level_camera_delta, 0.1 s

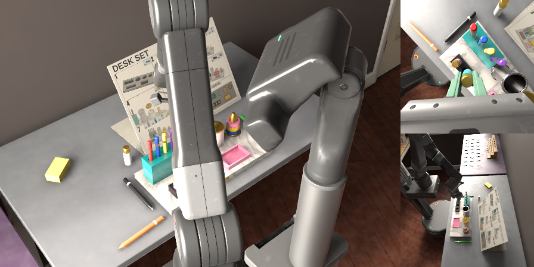R -66 970 1022, -17 98 -7, -5 7 100, 21. Base. Camera 1926, -1 67 74, 100 2 0

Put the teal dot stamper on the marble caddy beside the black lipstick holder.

R513541491504493506479 B500500500
